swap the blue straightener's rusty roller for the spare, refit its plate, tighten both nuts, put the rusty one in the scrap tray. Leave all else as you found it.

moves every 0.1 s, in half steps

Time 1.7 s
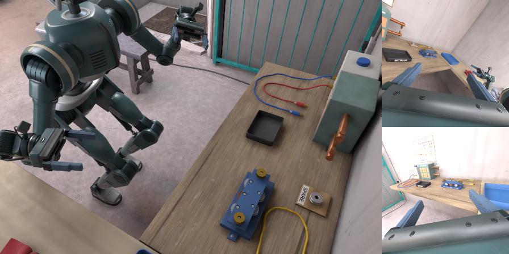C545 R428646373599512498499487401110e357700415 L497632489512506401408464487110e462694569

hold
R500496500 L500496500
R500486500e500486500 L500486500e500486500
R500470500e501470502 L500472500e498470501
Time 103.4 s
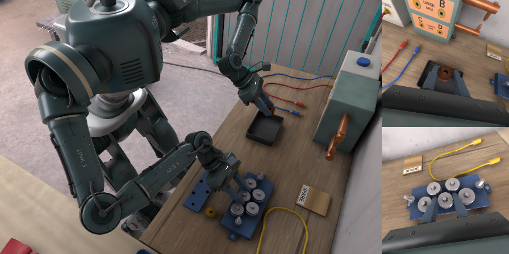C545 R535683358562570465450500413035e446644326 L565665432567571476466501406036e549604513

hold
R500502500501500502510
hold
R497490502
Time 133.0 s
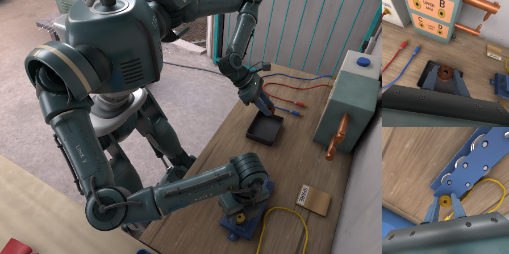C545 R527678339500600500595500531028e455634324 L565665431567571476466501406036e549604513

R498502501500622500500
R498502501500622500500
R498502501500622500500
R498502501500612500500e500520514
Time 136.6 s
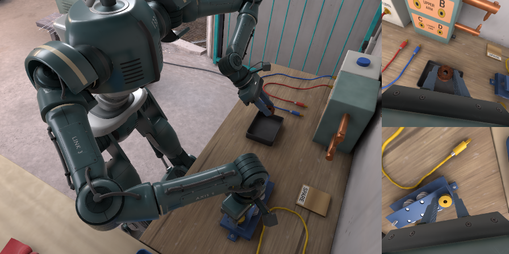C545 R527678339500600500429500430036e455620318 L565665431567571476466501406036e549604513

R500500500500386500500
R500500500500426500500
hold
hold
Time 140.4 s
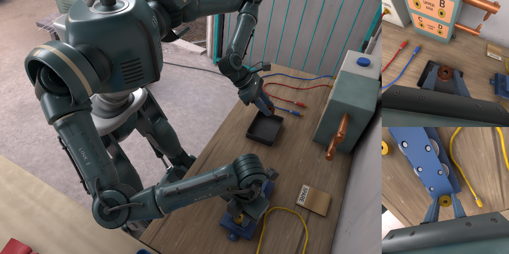C545 R527678339500600500572500430028e455641329 L565665431567571476466501406036e549604513

hold
hold
R498500501500500500510
R498500501500500500508
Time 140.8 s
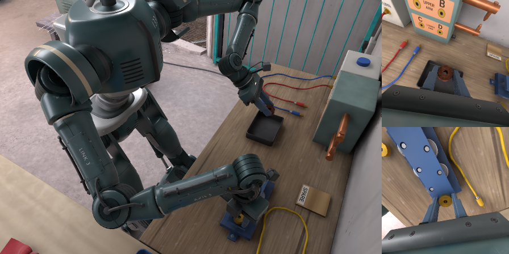C545 R527678339500600500571500430035e455641329 L565665431567571476466501406036e549604513

hold
hold
R502500499500490500500
R502500499500450500500e498484487
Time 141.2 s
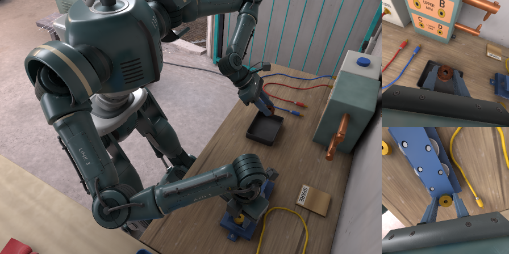C545 R527678339500600500575500434036e455641329 L565665431567571476466501406036e549604513

R500500500500406500500
R499500498500384500500
R500500500500380500500
R500500500500380500500
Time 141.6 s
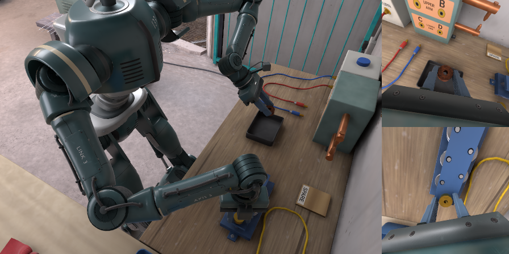C545 R527678338500600500600500499036e454636326 L565665431567571476466501406036e549604513

R501498502500378500500
R500500500500378500500e499474484
R500500500500380500500
R500500500500380500500
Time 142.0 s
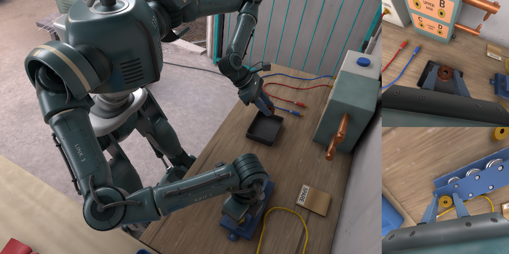C545 R527678339500600500556500583036e454632323 L565665431567571476466501406036e549604513

R500500500500378500500
R500498500500378500500
R500500500500378500500
R500500500500378500500
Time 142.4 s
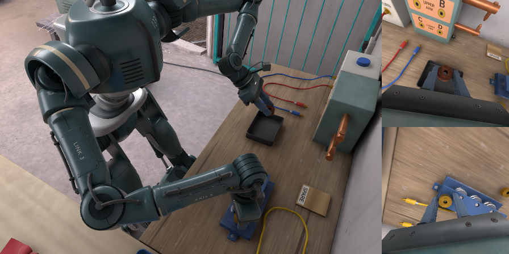C545 R527678339500600500483500599036e454628321 L565665431567571476466501406036e549604513

R500500500500380500500e502480492
R500500500498380501500
R500498500498380501500
R500500500500378500500
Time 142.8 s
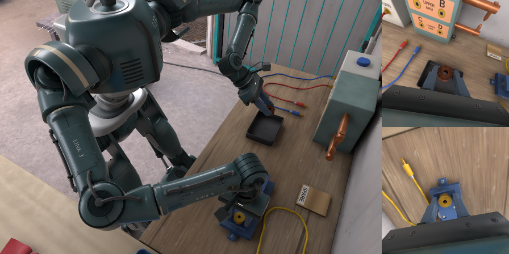C545 R527678339499600500409500541036e455625320 L565665432567571476466501406036e549604513

R499500498500378500500
R500500500500378500500
R501498502500380500500e503478493
R500500500500380500500
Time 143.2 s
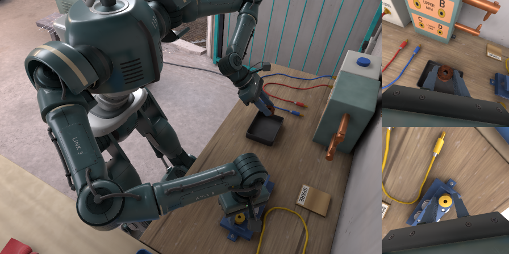C545 R527678339500600500410500457036e455621318 L565665432567571476466501406036e549604513

R500500500500378500500
R500500500500378500500
R500500500500386500500
R500500500500428500500
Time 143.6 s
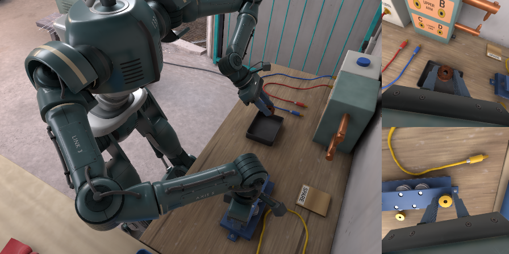C545 R527678339500600500470500405036e455619318 L565665431567571476466501406036e549604513

R500500500500472500500
hold
R500500500500500500500
R500500500500500500464
hold
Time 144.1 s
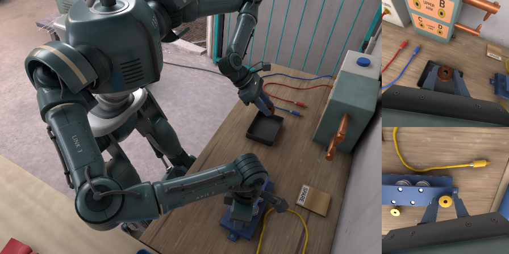C545 R527678339500600500475500403031e455619318 L565665431567571476466501406036e549604513

hold
hold
R500500500500508500500
R500500500500548500500
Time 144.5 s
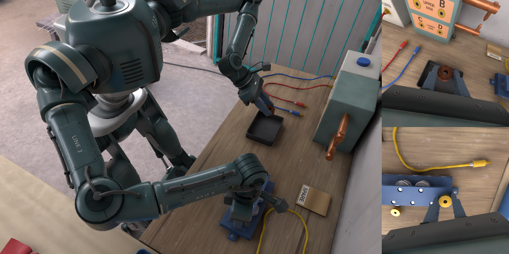C545 R527678339500600500474500404028e455619318 L565665431567571476466501406036e549604513

R500500500500592500500
R500500500500616500500
R500500500500622500500e498506501
R500500500500622500500
